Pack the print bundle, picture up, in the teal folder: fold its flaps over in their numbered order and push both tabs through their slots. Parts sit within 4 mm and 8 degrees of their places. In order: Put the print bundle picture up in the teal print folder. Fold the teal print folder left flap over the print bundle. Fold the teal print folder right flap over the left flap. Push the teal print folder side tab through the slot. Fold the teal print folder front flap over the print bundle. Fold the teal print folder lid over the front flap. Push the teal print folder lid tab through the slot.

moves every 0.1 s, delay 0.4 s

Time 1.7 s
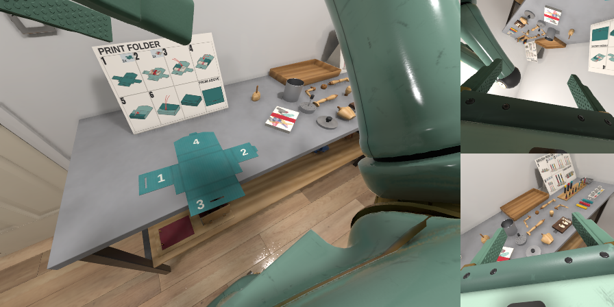C549 R614518344520531593598494481110e534495316 L485508283561545565423514562110e390515225

hold
B501497501
B505489502
L501500501 B511480504
R502502503 B516471507
B518464508
L501499499 B520459509
B522458510
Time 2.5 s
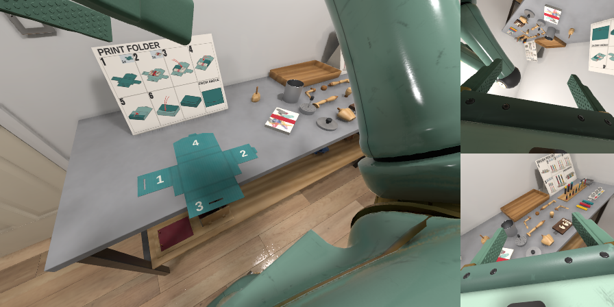C549 R614518344520530593598494481110e533495314 L484508283561545566423514562110e389515224

B522458510
B520462508
B516468507
B511477505
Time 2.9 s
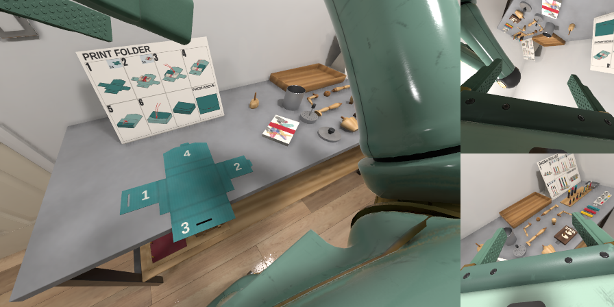C549 R614518344520531593598494481110e533495313 L485508283561545565423514562110e388515223

L499499497 B507486503
hold
hold
hold
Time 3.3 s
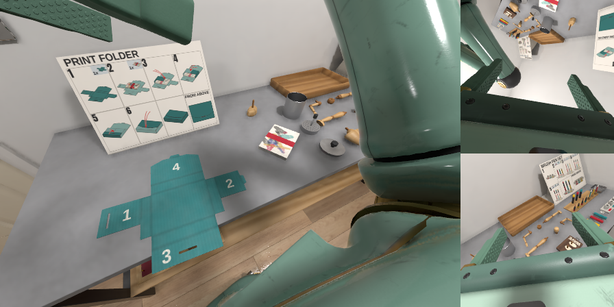C549 R614518344520531593598494481110e534495315 L485508283561545565423514562110e389515225

hold
hold
hold
hold
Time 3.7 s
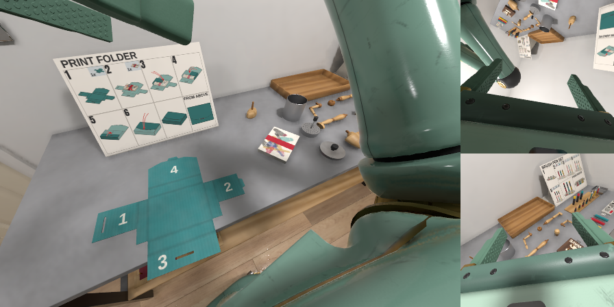C549 R614518344520530593598494481110e534495316 L485508283561545565423514562110e390515225

R501498499 L501498499
R501493498e501496499 L501492498e502495500
R501485498e501491499 L501484497e504490498
R502478497501500500500e500487498 L502478497501500501500e505484496
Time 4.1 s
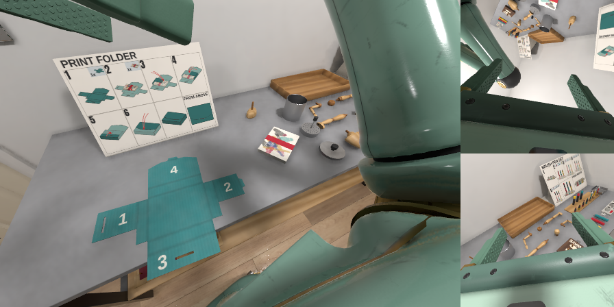C549 R614518344520531593598494481110e534495316 L485508283561545565423514562110e390515225

R501473498e500486497 L502474498e506480495
R500472499e499487497 L500473500e505480495
R500474500e499487497 L499474500e505480495
R500477500e499488497 L500477500e504482495
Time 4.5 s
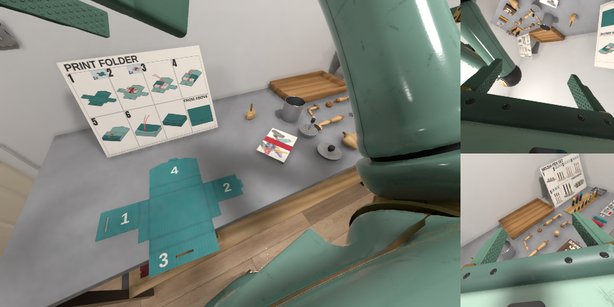C549 R613517346520530593598494481110e533497318 L483508284561545566423513562110e389516227

R500480500e499490498 L500480500e503484495
R500481500e499491499 L500482500e503484495
R499480501e499491499 L499480501e503483495
R499481501e499492500 L499481501e503484495
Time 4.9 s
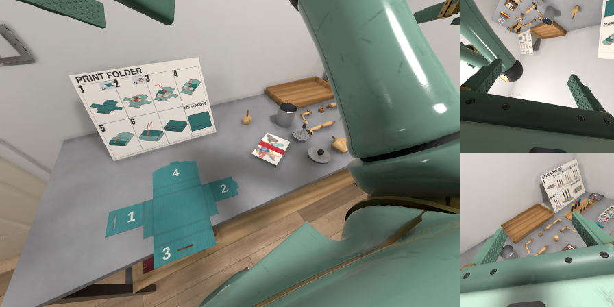C549 R610516350520530593598494481110e530501320 L481507289561545566423513562110e389517229

R499487501e500496501 L499487500e502488495
R499494501499500500500e500501502 L499495501499500499500
Re499503502
hold
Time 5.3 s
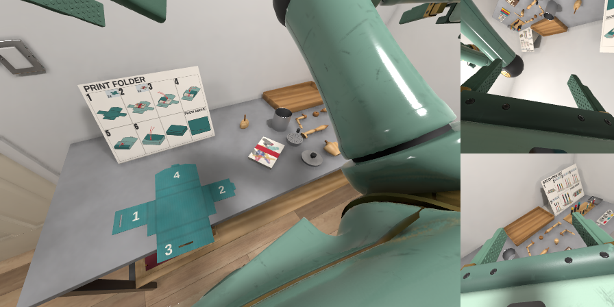C549 R607518355520530593598494481110e527508324 L478508293561545566423513562110e388521231

hold
hold
R490503518500501496500 L495510498500502501500
R478509537500503491500 L488522498500503502500
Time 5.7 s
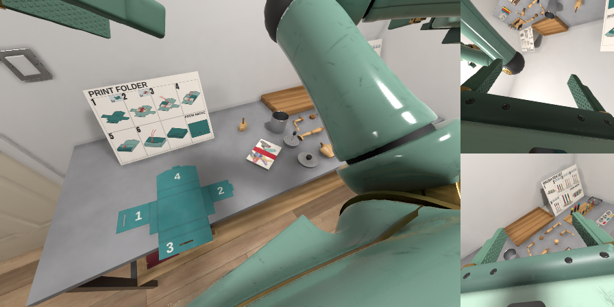C549 R606519356520531593598494481110e526511325 L477510294561545565423515562110e388522231

R471514543499504489500e470577502 L484528500500504501500
R471515540500503489500e472568492 L485527499500504501500
R472516536502502489500e475563486 L487526497500504502500
R472519533503501489500e479557481 L488526497500504502500
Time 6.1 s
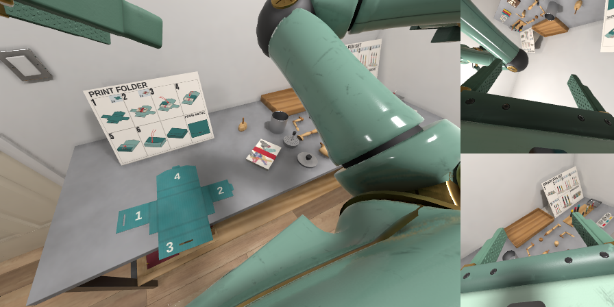C549 R602521364524530592597487479110e520526328 L474515294562546564424513564110e385526229

R469524533504499488500e481555475 L486528498500504502500
R466526530505498488500e484552471 L485528498500504502500
R466528526506496489500e493557470 L486527497500505502500
R464530525507493489500e508566469 L486528497500505502500
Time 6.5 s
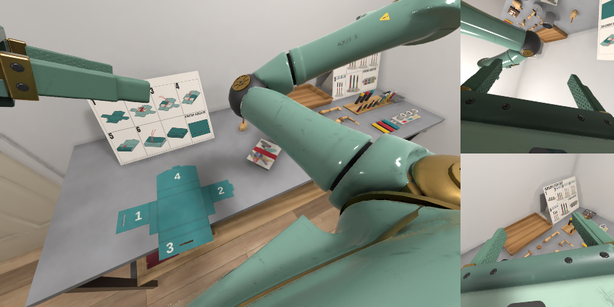C549 R589528380531524592593472476110e510552322 L468526293565547560428511568110e381536224

R462531525508491489500e521570467 L485528499500504502500
R460533523509489489500e532567465 L485528498500504502500
R461532519509487490500e540559467 L485529497500504502500
R466529516508486490500e562555471 L486529498500504502500
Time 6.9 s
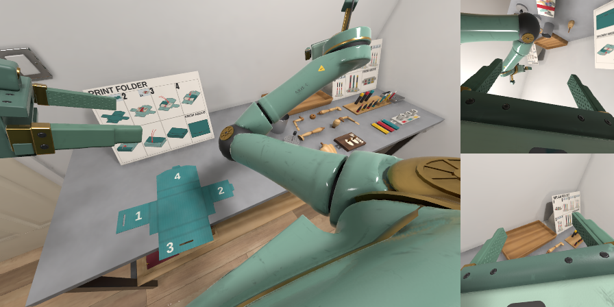C549 R572543393528510596588457479110e507577310 L461540292568549555433509574110e379545216

R472526513507485491500e604551477 L487526498500504502500
R474527512505484492500e628533482 L488524498500504502500
R474529510504483492500e624506489 L488525498500504502500
R474529508504482492500e604486495 L485528498500504502500
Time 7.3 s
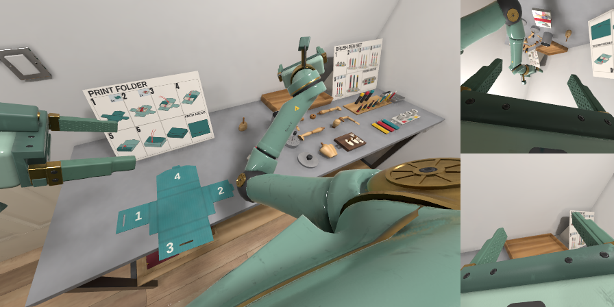C549 R557556401511495599584447488110e525603296 L455553292570550551438507578110e378552209

R476528505503481492500e583475500 L484529498499504502500
R480526502502481491500e568469503 L484530498499504502500
R483524500500481491500e556464507 L485529498500504502500
R484522499499481491500e547461511 L485529498500505502500
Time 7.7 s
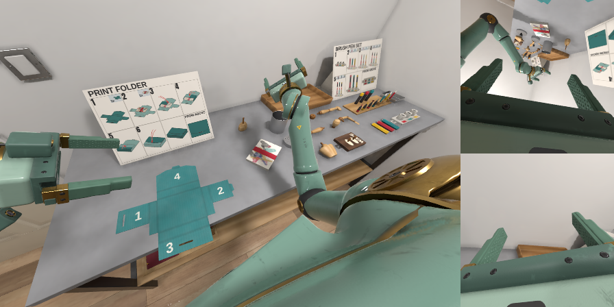C549 R546568406487489599578438504110e573609292 L448565291571552547443505582110e377556204

R485520498498481491500e538460513 L484529498500505502500
R486520498497481491500e529462514 L485529498500504502500
R488518497497481492500 L485528498500504502500
R489517496497482492500 L485528497500504502500
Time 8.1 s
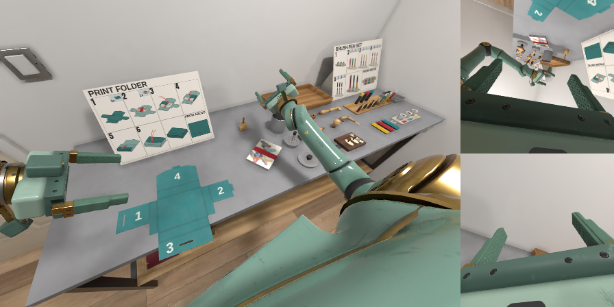C549 R539578406460492591566429523110e597595294 L441578290573554542448504586110e378561200

R490516494496482491500 L485527498500504502500
R491516492495482491500 L485528498500504502500
R493516490494483491500e505477512 L486526498500504502500
R495516488493484490500e502482511 L486526498500504502500
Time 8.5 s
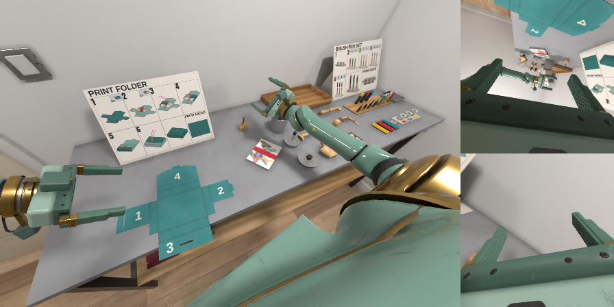C549 R534585405439500579552424540110e606582300 L436588289574555538453502588110e378564198

R496516487492484490500e501485509 L487525498500503502500
R497515486492484491500e498490508 L488524498500503502500
R499514484492484491500e496495507 L488523498500504502500
R500513484492484491500e494500506 L488522498500504502500
